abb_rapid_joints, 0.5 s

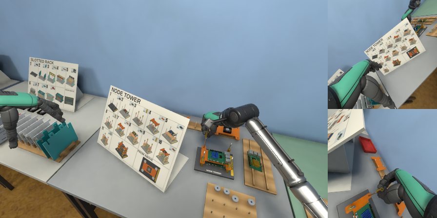R joints 35 23 -27 90 32 -68 3, 586 -134 138, 6 2 -100, 91 40 7, 3, tips 15 38 124, 24 56 125, 6 55 125, -10 42 58, -22 42 52. L joints 54 109 -50 122 110 -51 -14, 383 372 313, 0 0 -100, -88 48 0, 96, tips 15 12 123, 21 -106 124, 4 -106 125, -13 -107 122, -28 -104 102. Torso joints 337. Base. Head 5 34. Camera 107 8 609, 80 7 -60, 9 -100 0
T_ROB_R: MoveAbsJ [34.9,22.7,-27.5,89.7,32.3,-67.9,2.8], vmax, fine, tool0;
T_ROB_R: g_MoveTo 2.9;
T_ROB_R: Set_thumb [14.5,37.8,124.4];
T_ROB_R: Set_index [23.6,56.3,125.4];
T_ROB_R: Set_middle [5.9,55.3,125.4];
T_ROB_R: Set_ring [-10.2,42.2,57.7];
T_ROB_R: Set_little [-22.0,41.5,52.4];
T_ROB_L: MoveAbsJ [54.0,108.9,-49.5,122.3,110.2,-50.7,-14.3], vmax, fine, tool0;
T_ROB_L: g_MoveTo 96.0;
T_ROB_L: Set_thumb [15.1,12.0,123.1];
T_ROB_L: Set_index [21.1,-105.7,124.2];
T_ROB_L: Set_middle [4.0,-106.2,125.3];
T_ROB_L: Set_ring [-12.5,-106.9,121.5];
T_ROB_L: Set_little [-28.1,-104.4,102.2];
Set_torso [337.3];
Set_base [0.0,0.0,0.0];
Set_head [4.9,34.1];

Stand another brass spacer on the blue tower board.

T_ROB_R: MoveAbsJ [34.4,22.6,-27.7,89.0,32.0,-66.9,2.6], vmax, fine, tool0;
T_ROB_R: g_MoveTo 0.0;
T_ROB_R: Set_thumb [14.9,44.7,122.5];
T_ROB_R: Set_index [22.8,52.6,124.2];
T_ROB_R: Set_middle [5.7,52.0,123.7];
T_ROB_R: Set_ring [-10.3,42.5,58.2];
T_ROB_R: Set_little [-21.7,41.6,52.3];
Set_base [-0.1,0.0,0.0];
